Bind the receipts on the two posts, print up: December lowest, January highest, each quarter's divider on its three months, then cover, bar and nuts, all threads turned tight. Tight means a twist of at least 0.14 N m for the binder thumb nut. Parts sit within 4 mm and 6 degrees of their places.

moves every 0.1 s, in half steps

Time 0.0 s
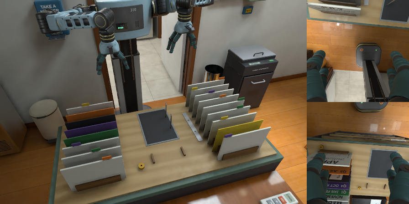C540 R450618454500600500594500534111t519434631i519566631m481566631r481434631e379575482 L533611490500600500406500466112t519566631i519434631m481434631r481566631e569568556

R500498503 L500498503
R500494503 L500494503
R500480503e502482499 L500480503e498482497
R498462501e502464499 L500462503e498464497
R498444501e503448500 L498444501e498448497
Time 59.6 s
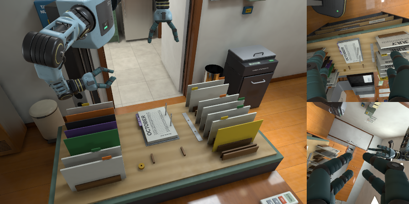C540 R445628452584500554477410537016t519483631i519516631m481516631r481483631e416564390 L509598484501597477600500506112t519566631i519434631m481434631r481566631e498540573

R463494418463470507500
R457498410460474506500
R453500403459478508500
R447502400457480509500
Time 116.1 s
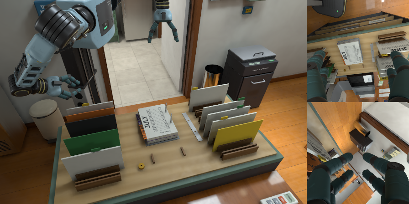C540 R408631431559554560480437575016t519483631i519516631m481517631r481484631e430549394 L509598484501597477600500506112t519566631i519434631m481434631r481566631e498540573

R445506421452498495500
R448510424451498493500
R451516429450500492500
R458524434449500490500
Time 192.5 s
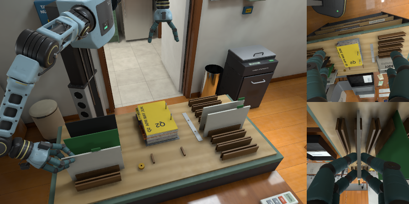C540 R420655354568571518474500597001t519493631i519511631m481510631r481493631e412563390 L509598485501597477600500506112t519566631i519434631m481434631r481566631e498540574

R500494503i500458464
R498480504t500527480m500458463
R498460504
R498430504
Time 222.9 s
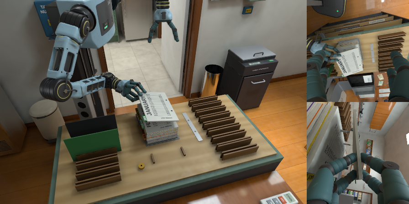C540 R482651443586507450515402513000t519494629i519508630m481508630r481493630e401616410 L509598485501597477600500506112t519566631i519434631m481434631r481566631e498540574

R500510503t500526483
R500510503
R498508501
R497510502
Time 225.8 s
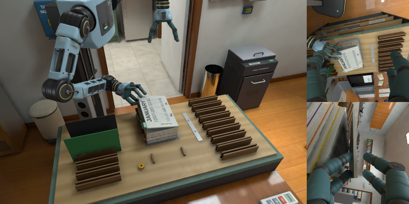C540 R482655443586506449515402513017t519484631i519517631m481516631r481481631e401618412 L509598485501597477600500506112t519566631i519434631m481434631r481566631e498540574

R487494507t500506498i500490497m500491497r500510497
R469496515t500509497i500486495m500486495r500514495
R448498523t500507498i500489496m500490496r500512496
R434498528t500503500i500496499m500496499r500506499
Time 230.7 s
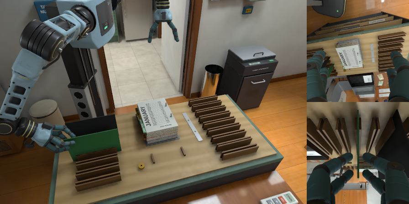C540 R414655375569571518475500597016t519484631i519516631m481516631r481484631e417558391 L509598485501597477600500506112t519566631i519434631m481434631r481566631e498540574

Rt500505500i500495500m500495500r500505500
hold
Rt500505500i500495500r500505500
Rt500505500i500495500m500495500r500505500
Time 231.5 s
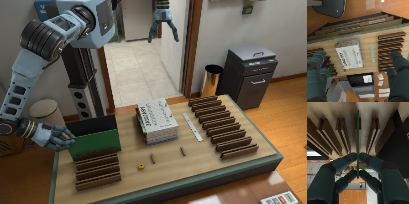C540 R414655375569571518475500597000t519492632i519509632m481509632r481492632e418558391 L509598485501597477600500506112t519566631i519434631m481434631r481566631e498540574

R500458503t500518489i500473483m500474484r500526484
R498430504t500527480i500460467m500461468r500539468e524460510
R502408503502502499500t500530477i500458461m500459462r500541462e531448515
R525410507509508491500t500529479i500459462m500459463r500540463
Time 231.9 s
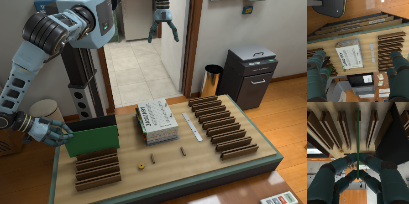C540 R414646375568571518475500597000t519495630i519506631m481506630r481494630e422552393 L509598485501597477600500506112t519566631i519434631m481434631r481566631e498540574

R550424511516514481500r500540464
R571442516524520475500i500459463
R581452520529524472500
R585458525531526471500
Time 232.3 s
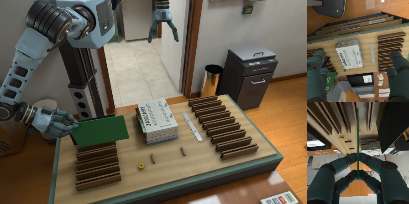C540 R424635377577561517484492598000t519495630i519506631m481506630r481494630e425545395 L509598485501597477600500506112t519566631i519434631m481434631r481566631e498540574

R584462528532526472500
R583466534533526471500
R580468536535524473500
R578474540535524473500
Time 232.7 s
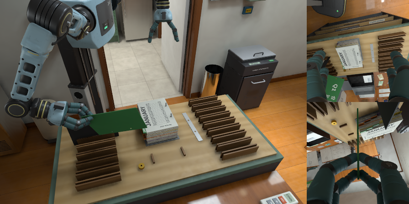C540 R438629382588545515497475597000t519495630i519506631m481506630r481494630e426541397 L509598485501597477600500506112t519566631i519434631m481434631r481566631e498540574

R575478542535522473500
R571482547535522473500
R571486550536522471500
R567490555536522471500
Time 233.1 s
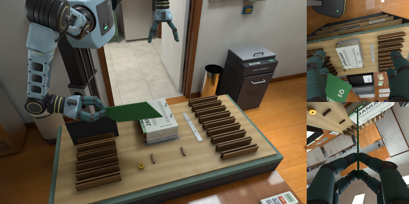C540 R451626389595529510504456590000t519495630i519506631m481506630r481494630e425539398 L509598485501597477600500506112t519566631i519434631m481434631r481566631e498540574

R564494558536520471500e483520487
R562498562536518471500
R560504563536518471500
R557510565535520470500
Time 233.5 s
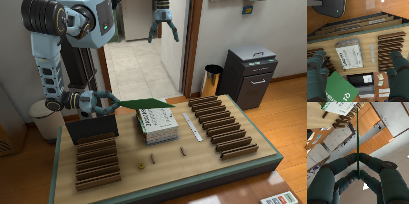C540 R462625398599512503505437578000t519495630i519506631m481506630r481494630e422543396 L509598485501597477600500506112t519566631i519434631m481434631r481566631e498540574

R555514569533520471500
R551520574533522471500
R549526578533522474500
R546532580533524474500
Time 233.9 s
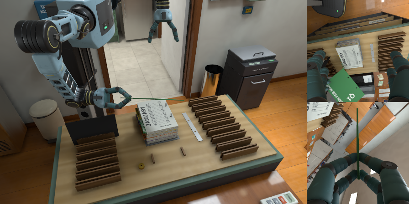C540 R470627408600497492503424565000t519495630i519506631m481506630r481494630e414557391 L509598485501597477600500506112t519566631i519434631m481434631r481566631e498540574

R542538586532526477500t500528481i500459462
R538544591534528483500
R534546591535530490500
R529546592535530497500
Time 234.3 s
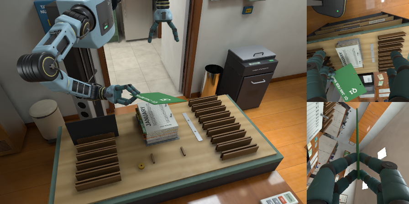C540 R477633421596488475502413549000t519495630i519506631m481506630r481494630e404583392 L509598485501597477600500506112t519566631i519434631m481434631r481566631e498540574

R524544591535530504500
R518542586537528513500
R513538579536526519500
R509532567534522520500
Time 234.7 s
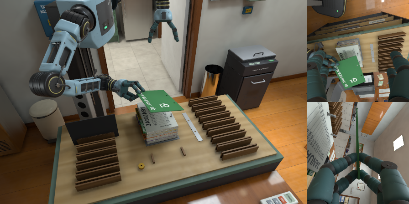C540 R482642436589500455513404526000t519495630i519506631m481506630r481494630e400606402 L509598485501597477600500506112t519566631i519434631m481434631r481566631e498540574

R507528557528520519500
R502528538521512515500
R501532522511506509500
R499526508
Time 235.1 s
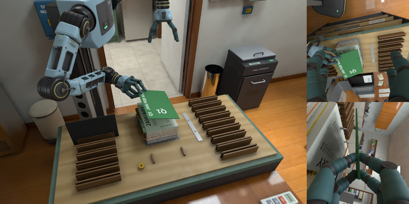C540 R482646443584514448523403512000t519495630i519506631m481506630r481494630e399615410 L509598485501597477600500506112t519566631i519434631m481434631r481566631e498540574

hold
hold
hold
hold
R498504504499502498500
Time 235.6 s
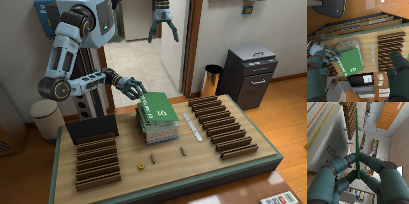C540 R483649443584515448524404511000t519495630i519506631m481506630r481494630e399616410 L509598485501597477600500506112t519566631i519434631m481434631r481566631e498540574

R497510507499504496500
R497512507
R498512504
R498510501
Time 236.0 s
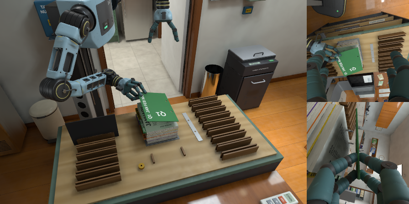C540 R482651444583514447523403510000t519495630i519506631m481506630r481494630e399617412 L509598485501597477600500506112t519566631i519434631m481434631r481566631e498540574

R498510501
R498510501
R498512504
R497514502
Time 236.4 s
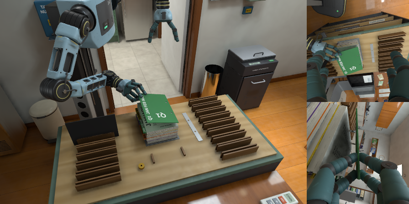C540 R482653443583514447522403510000t519495630i519506631m481506630r481494630e399618413 L509598485501597477600500506112t519566631i519434631m481434631r481566631e498540574

R497516502
R497512502
hold
hold
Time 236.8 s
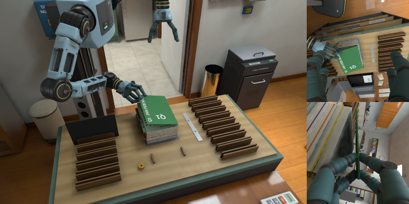C540 R482655444583514447523403510000t519495630i519506631m481506630r481494630e399619414 L509598485501597477600500506112t519566631i519434631m481434631r481566631e498540574

hold
Rt500521487i500465473m500466474r500533475
Rt500508496i500487493m500487493r500513493
Rt500499500i500501500m500501500r500499500
Rt500497500i500503500m500503500r500497500
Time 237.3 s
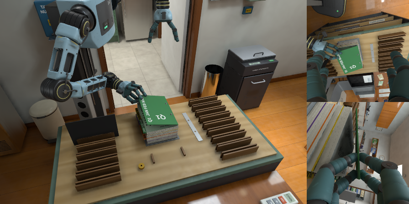C540 R482656444583514447523403510000t519494630i519508631m481507631r481493630e399619414 L509598485501597477600500506112t519566631i519434631m481434631r481566631e498540574

Rt500495500i500504500m500505500r500495500
Rt500491501i500508500m500508500r500491500
Rt500492501r500492500
Ri500505500r500495500
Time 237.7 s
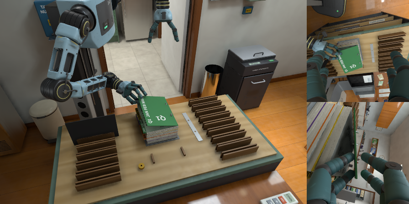C540 R482656444583514447522403510012t519485631i519515631m481514631r481485631e399619414 L509598485501597477600500506112t519566631i519434631m481434631r481566631e498540574

Rt500498500r500498500
hold
hold
R498496501
hold
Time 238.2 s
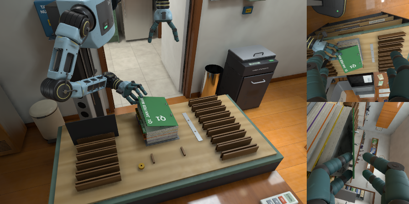C540 R482655444583514447522403510016t519483631i519516631m481517631r481483631e399619414 L509598485501597477600500506112t519566631i519434631m481434631r481566631e498540574

R498494501r500501500
R495494504
R478496511
R458498520
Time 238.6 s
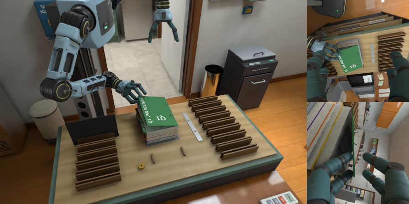C540 R481655444583514447523403510017t519483631i519516631m481517631r481483631e398618413 L509598485501597477600500506112t519566631i519434631m481434631r481566631e498540574

R441498528
R433496531498500501500
R426492524494492505500
R422488515487484509500
